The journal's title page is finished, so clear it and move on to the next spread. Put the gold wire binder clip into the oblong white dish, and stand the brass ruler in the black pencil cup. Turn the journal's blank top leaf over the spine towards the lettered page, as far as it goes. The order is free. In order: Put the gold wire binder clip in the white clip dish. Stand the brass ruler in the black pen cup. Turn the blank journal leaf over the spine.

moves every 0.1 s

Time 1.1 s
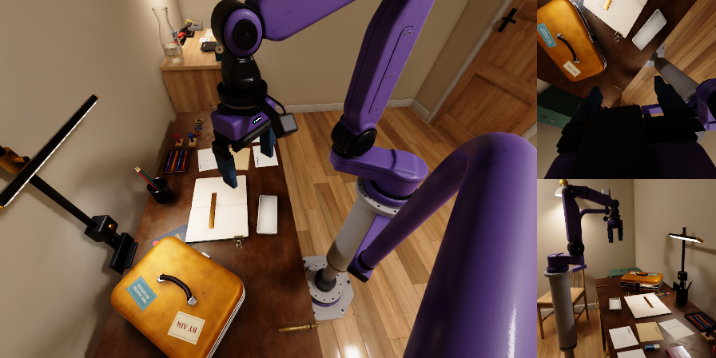C547 R489569323500600500562500578094e548498353

R500500500500500500460
R499506500499502500460
R497516500499505499460
R493532500498510498460
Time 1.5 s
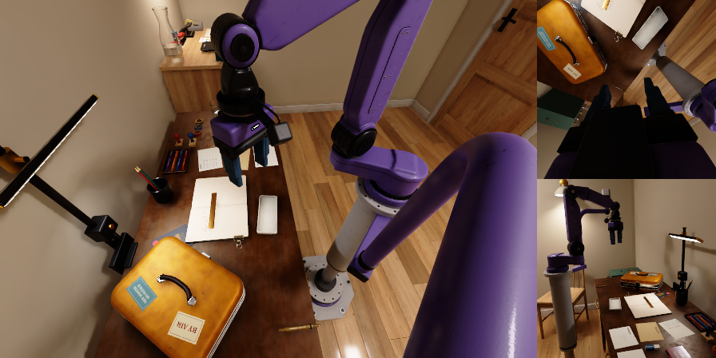C547 R488574323501600499567500575054e547498352

R489548500496515498479
R488557501495518498500
R487559501495519498500
R487560501495520498500
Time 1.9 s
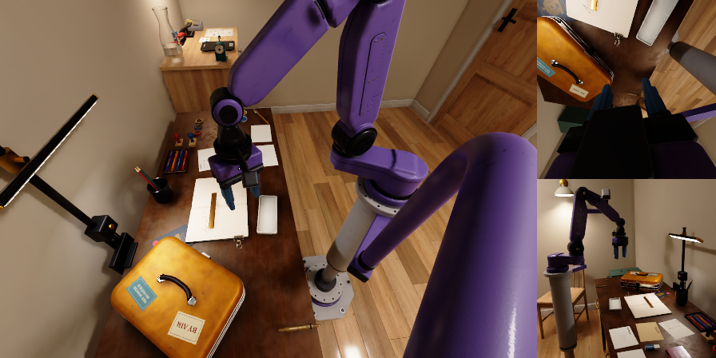C547 R483596323503600492582502557054e533500348

R487560501495520498500
R486560501495519498500
R486560500494519498500
R487558500495518498500
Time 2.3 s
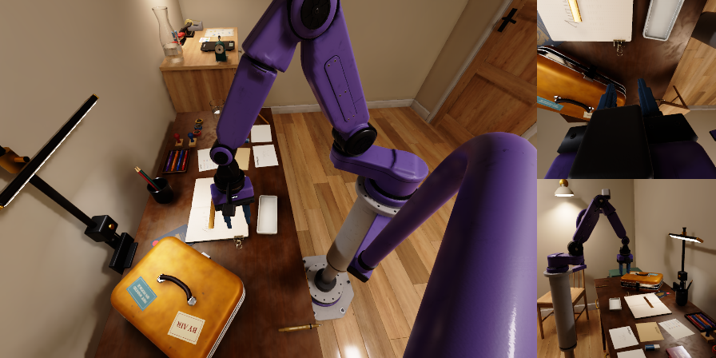C547 R477626324504598482596501527040e510510343

R488556501496516498500
R491550501497512499500
R494543500498507500500
R497532499
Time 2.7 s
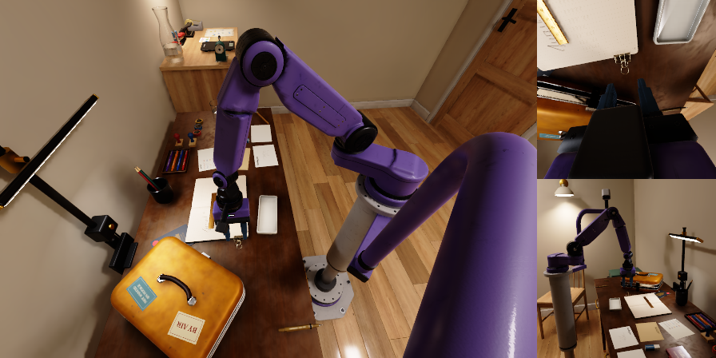C547 R474647324503598478599499512040e494526342

R499521500
R499511500
hold
R500500500
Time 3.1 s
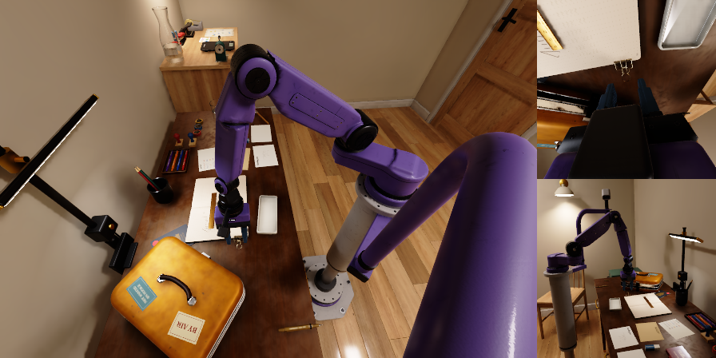C547 R473651324503597478599500512040e492531342

R500499500500501500500
hold
hold
R500502500
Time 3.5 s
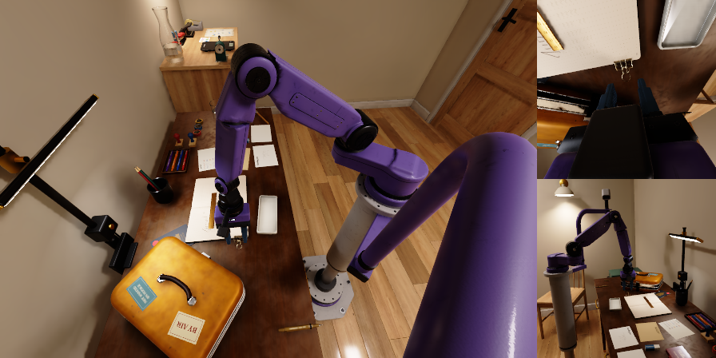C547 R473651324503597478599500511040e492531342

R500506500
R500511499
R500515499
R501515500
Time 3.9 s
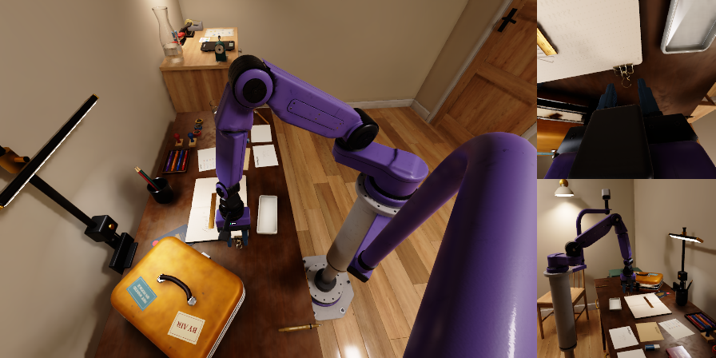C547 R474656324503597478599500511040e490535341

R500512500500500500460
R500507500
hold
hold
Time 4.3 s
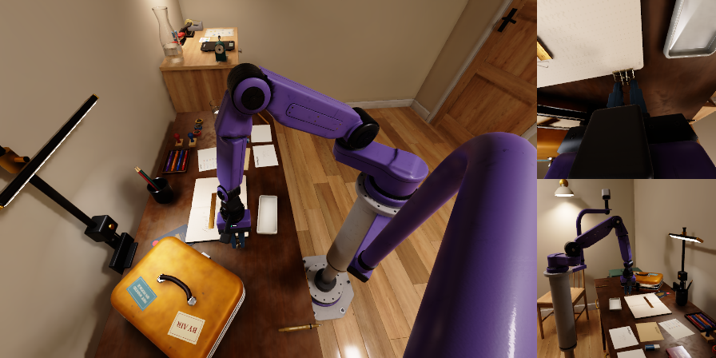C547 R474659324503597478599500511015e489538341

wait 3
R500501499
R500502499
R500504497
R501506495
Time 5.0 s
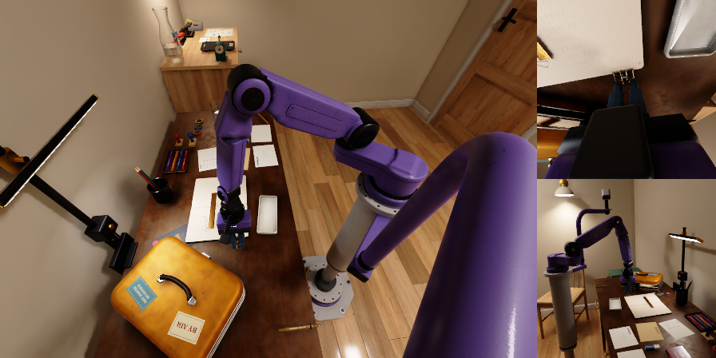C547 R474659323503598478599500511015e489539341

R501506491
R502504487
R502498488
R501489492
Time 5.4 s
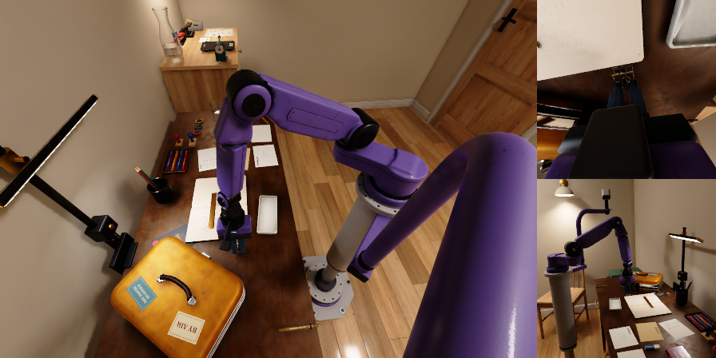C547 R474660319502598478599500511015e490539338

R504482500496500500500
R509477509492500499500
R515478519486500498500
R520482528481500498500
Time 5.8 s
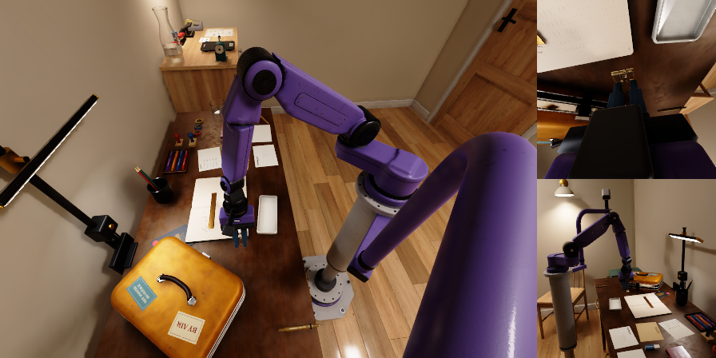C547 R478651323504594467599500511015e495532347

R524489534479500498500
R527496538478500498500e513514562
R529501540478500497500
R529502542478500497500
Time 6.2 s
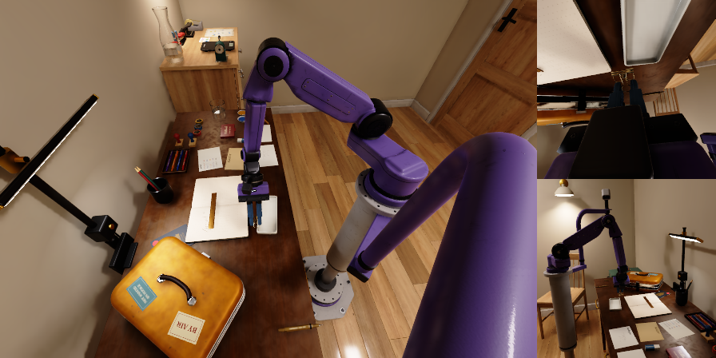C547 R488648337506581441599500511015e500538374

R525502536482500498500
R518502526487500499500
R510502515493499499500
R504501506
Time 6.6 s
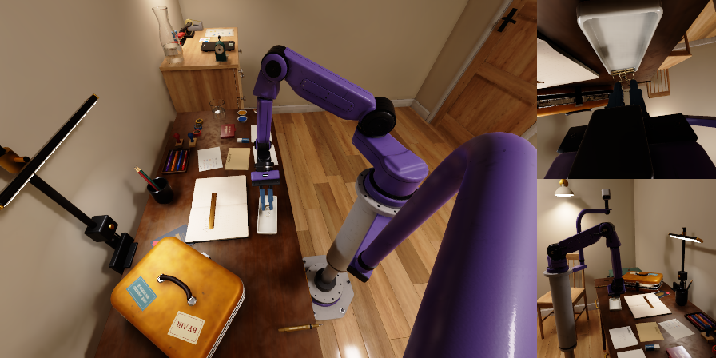C547 R497649351508563423599500511015e503546392

R501500501
R500500500500500500500
hold
hold
R500503500
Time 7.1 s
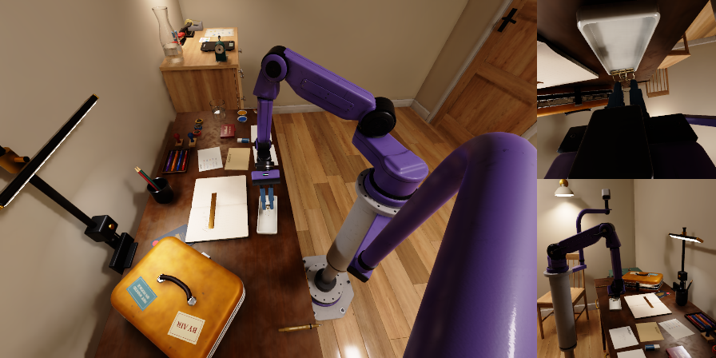C547 R498649351509563423599500511015e503546392

R500506500
R499510500
R499513500
R500511500
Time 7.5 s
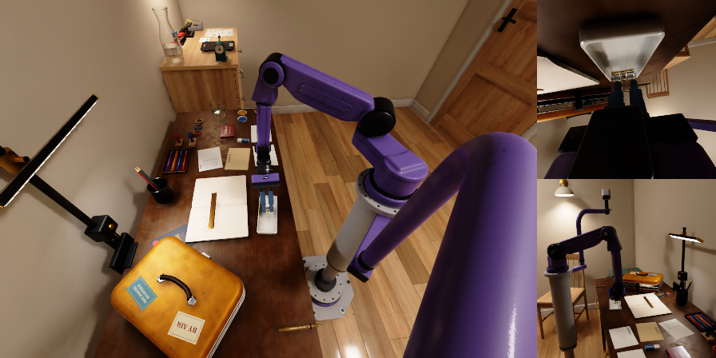C547 R497653351509563423599500511015e501550393

R500507500500500500525
hold
R500501500
hold
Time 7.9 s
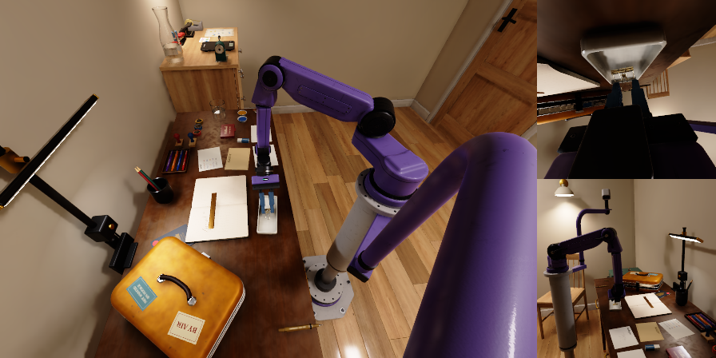C547 R497655351509563423599500511036e501552393

hold
hold
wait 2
R500492500
R498484501
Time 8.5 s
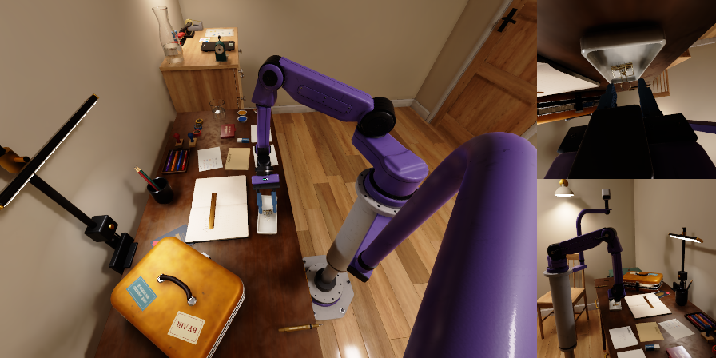C547 R497654351509563423599500511040e501551393

R490479503502500500500
R478478506504500500500
R462486510506500501500
R449495514507499501500
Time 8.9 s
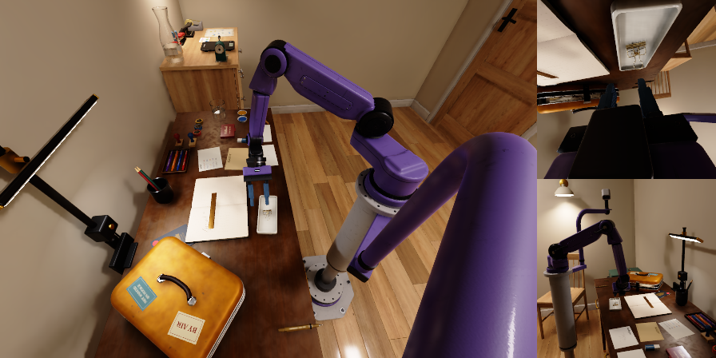C547 R490646353509566426599500511040e502543390

R443499516508499501500
R441501516509500501500
R441501517509500501500
R443502516509499501500
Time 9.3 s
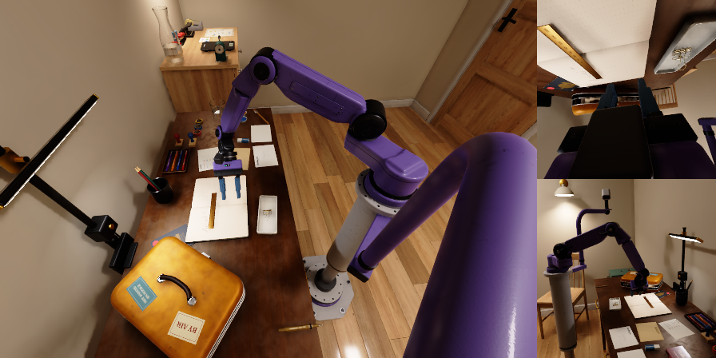C547 R462645361508576436599500513040e495547387

R451507514508499501500
R463512510506500501500
R479514506
R492513502
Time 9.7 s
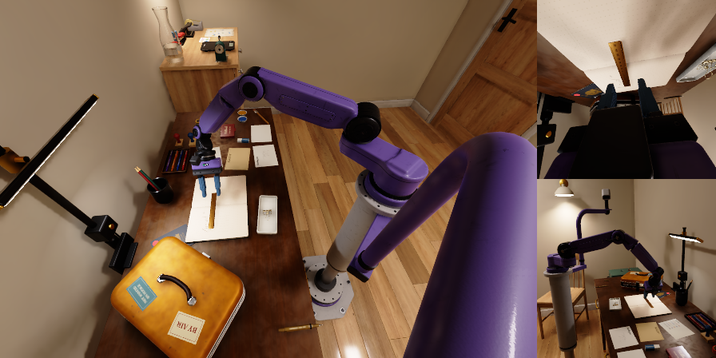C547 R446649366508582443599499513040e488557385

R498508500501500501500
hold
hold
hold
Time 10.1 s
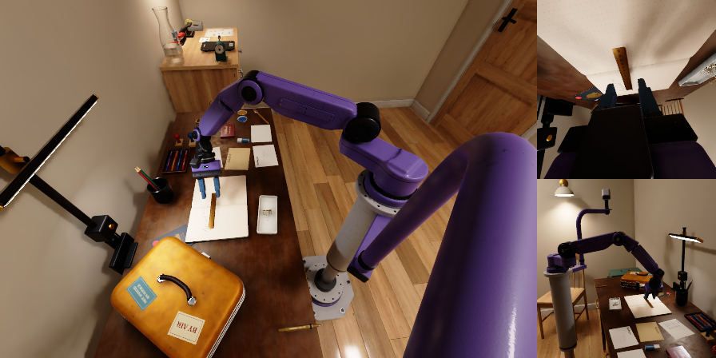C547 R445651366508582443599500514040e488558385

R500506501500501500500
R500512501
R500516501500501500500e501516503
R500518501500502500500e501517503
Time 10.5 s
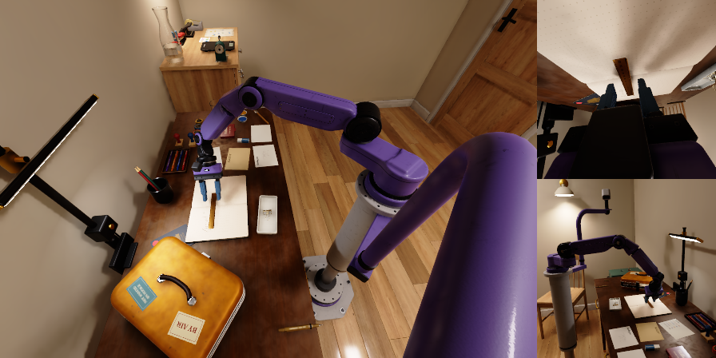C547 R445657366507582443599500512040e488562386

R500515501
R500508500
R500503501
R500502501500500500500
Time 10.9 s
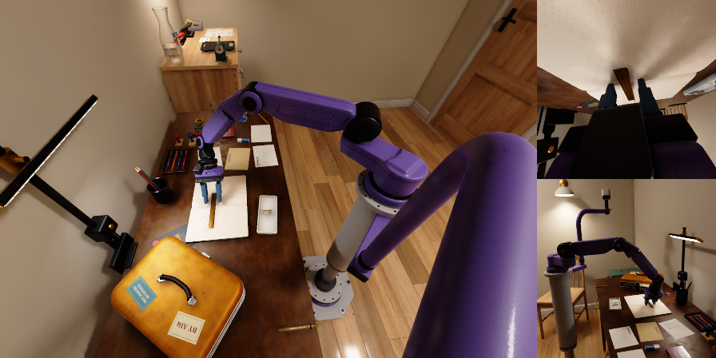C547 R445659366506582443599500511040e488565386

R500502500500500500460
hold
hold
hold
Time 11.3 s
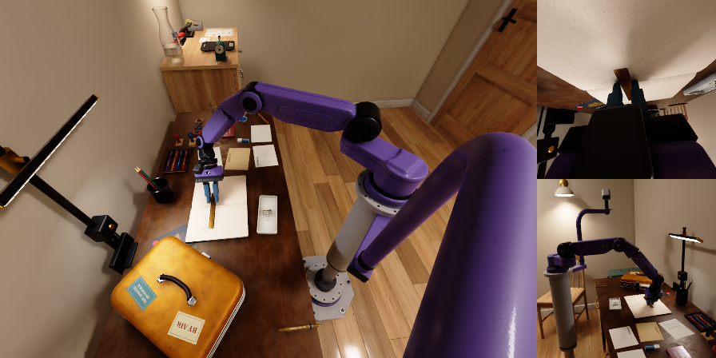C547 R445659366506582443599500511018e488565386

hold
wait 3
R501496500
R500489500501499500500
R497481501503494503500
